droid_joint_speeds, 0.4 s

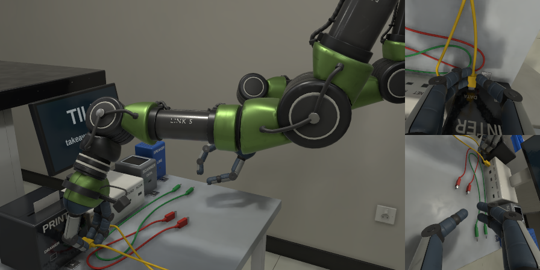R joints -26 -2 93 27 -86 -1, 470 74 86, 49 61 -62, 77 2 64, 16, tips 0 -17 145, 12 16 147, -12 16 146. L joints 12 13 75 -34 -74 -94, 572 368 45, 15 -9 -98, 2 100 -9, 8, tips 0 14 144, 12 -9 147, -12 -14 147. Torso joints 813. Base. Camera 98 821 461, 43 -84 -31, -89 -46 0

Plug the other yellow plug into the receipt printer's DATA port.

[0.00, 0.00, 0.00, 0.00, 0.00, 0.00, 0.88, 0.000, 0.000, 0.000, 0.000, 0.000, 0.000, 0.000, 0.000, 0.000, 0.00, 0.05, -0.07, 0.00, 0.01, 0.04, 1.00, 0.000, 0.000, 0.000, 0.000, 0.000, 0.000, 0.000, 0.000, 0.000, 0.000, 0.000, 0.000, 0.000]
